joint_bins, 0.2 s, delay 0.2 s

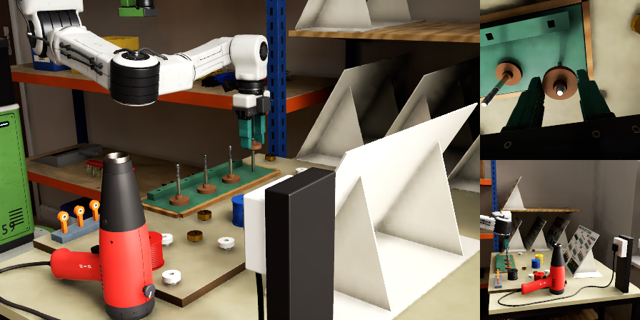R joints 18 78 -91 120 79 -95 102, 722 263 106, 0 0 -100, 1 100 0, 43. Torso joints 363. Base. Camera 1597 -908 484, -59 76 -28, 79 61 -3

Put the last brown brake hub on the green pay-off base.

128 122 120 124 119 133 126 90 128 128 128 128
